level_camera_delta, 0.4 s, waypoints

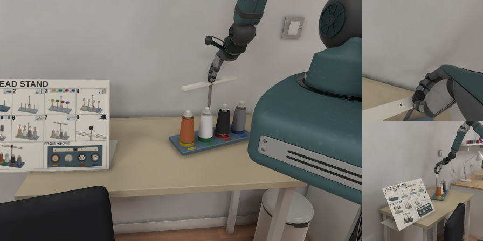R 124 276 943, -32 94 12, 16 -7 98, 18, tips 11 30 123, 24 63 125, 6 62 125. Base. Camera 1309, 1 44 90, 100 -3 0

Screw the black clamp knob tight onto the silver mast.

R500500499500501500513t501492500i500507500m500507500 B500500499
